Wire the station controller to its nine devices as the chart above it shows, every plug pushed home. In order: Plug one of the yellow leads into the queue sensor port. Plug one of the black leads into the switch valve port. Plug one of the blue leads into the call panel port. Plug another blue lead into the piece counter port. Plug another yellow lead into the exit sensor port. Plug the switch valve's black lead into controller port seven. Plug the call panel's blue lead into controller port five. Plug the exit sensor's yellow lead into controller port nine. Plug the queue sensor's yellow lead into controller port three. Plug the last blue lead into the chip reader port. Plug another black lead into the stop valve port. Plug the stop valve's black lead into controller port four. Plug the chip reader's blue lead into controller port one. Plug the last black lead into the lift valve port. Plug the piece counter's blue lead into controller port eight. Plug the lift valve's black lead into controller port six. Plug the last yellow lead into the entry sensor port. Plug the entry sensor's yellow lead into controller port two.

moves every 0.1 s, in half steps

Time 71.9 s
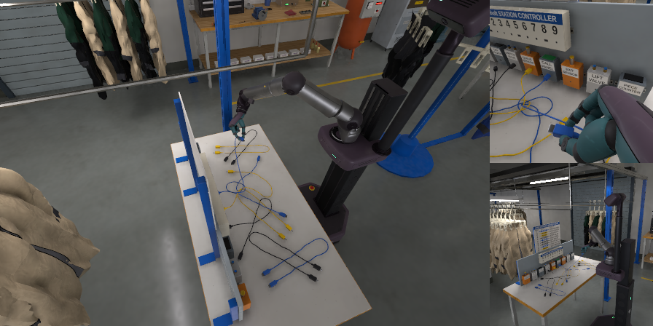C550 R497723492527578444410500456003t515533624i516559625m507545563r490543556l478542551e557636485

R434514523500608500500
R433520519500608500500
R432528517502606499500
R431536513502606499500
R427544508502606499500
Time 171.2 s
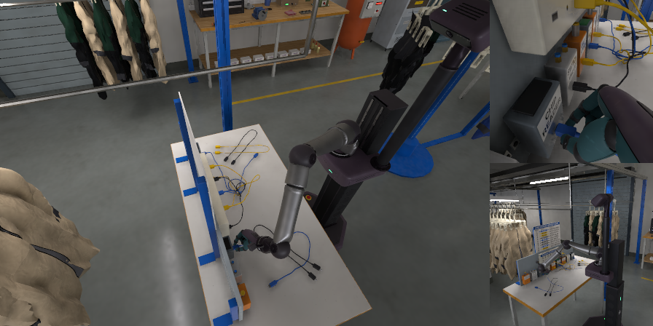C550 R494755350443580481468499595002t514536624i516560626m507545563r490543556l478542551e556662399

R489500491
hold
hold
hold
R495498498
R500498500
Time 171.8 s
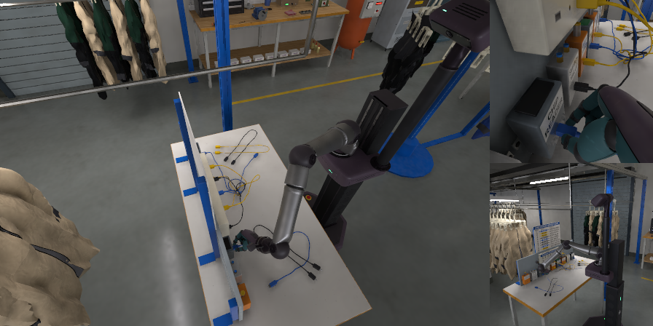C550 R494755349443580481468499595001t513536623i515560626m507545563r490543556l478542551e556662399

R503498503
R506498504
R506498504t505532485
hold
hold
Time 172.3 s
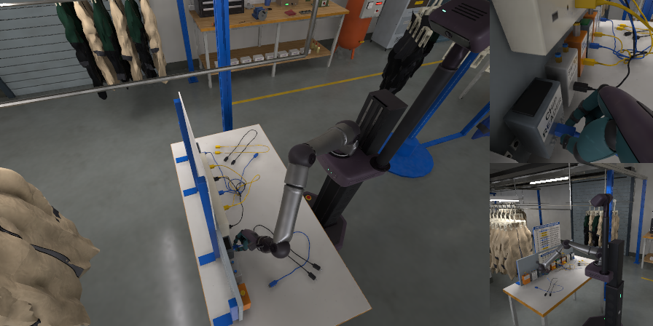C550 R494755350443580481468500595002t514535624i516560626m507545563r490543556l478542551e556661399

hold
R503498501t503525489i505473488
R500496500t501509497i502490497
Rt500499500i500501500
R503494501t500497500i500503500
R519476506500492500500t500495500i499504500
R542454511498482501500t500493500i499505499m500499505r500498503l500500503
R567436511499458503500t500495501m500500505r500497504l500499503
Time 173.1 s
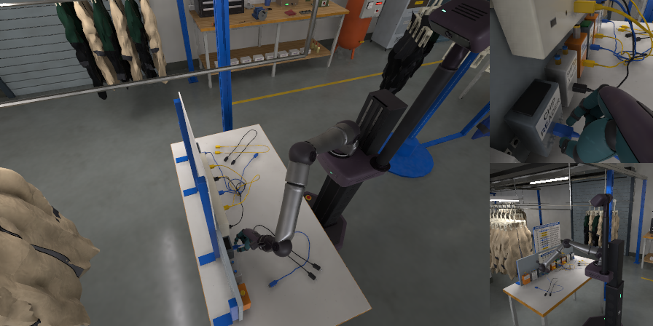C550 R496752350443579478464500593010t514530624i515565626m507545564r490543557l478541551e556656401

R585432509498434505500t501498500i500502499m500499504r500499505l501498506
R596442503498416505500t501500500i500499500m500498505r500499503l500499503
R601456497495406504500
R601472493495402504500m499499504r500500502l500500502
R601484486494398502500r500500502
